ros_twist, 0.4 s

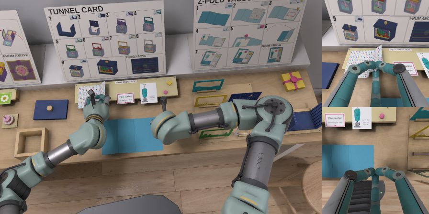R 443 -178 112, 31 -4 -95, -58 -80 -16, 2, tips 0 -9 145, 7 4 144, -7 4 144. L 626 39 84, 82 -10 -56, 18 -89 41, 4, tips 0 8 145, 5 -3 145, -15 -7 150. Base. Camera 127 -97 1081, 38 -8 -92, -21 -98 0

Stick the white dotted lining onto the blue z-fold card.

right_twist: {linear: {x: -0.006, y: 0.000, z: -0.001}, angular: {x: 0.00, y: 0.00, z: 0.00}}
right_gripper: {position: 0.007}
right_thumb: {thumb_x: 0.000, thumb_y: -0.001, thumb_z: 0.001}
right_index: {index_x: 0.001, index_y: 0.000, index_z: 0.000}
right_middle: {middle_x: -0.001, middle_y: 0.000, middle_z: 0.000}
left_twist: {linear: {x: -0.095, y: -0.002, z: 0.089}, angular: {x: -0.04, y: -0.08, z: -0.22}}
left_gripper: {position: 0.000}
left_thumb: {thumb_x: 0.000, thumb_y: 0.003, thumb_z: 0.002}
left_index: {index_x: 0.006, index_y: -0.003, index_z: 0.004}
left_middle: {middle_x: -0.004, middle_y: -0.001, middle_z: 0.002}
cmd_vel: {linear: {x: 0.000, y: 0.000}, angular: {z: 0.000}}
